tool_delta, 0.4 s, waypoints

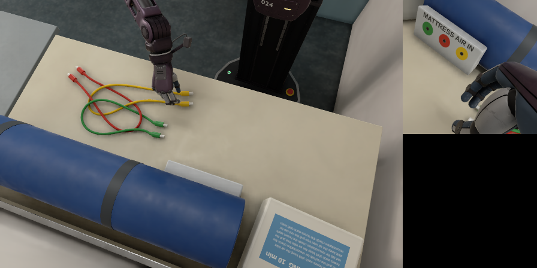R -114 776 376, 24 97 -10, -17 -6 -98, 24, tips 13 21 104, 20 58 105, 5 58 105, -8 34 55, -18 33 50. Base. Camera 898, -5 95 31, 100 5 0

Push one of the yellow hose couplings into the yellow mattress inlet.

R454483533500502497501t500499500i500501500m500500500r500500501l500500500 B500500500
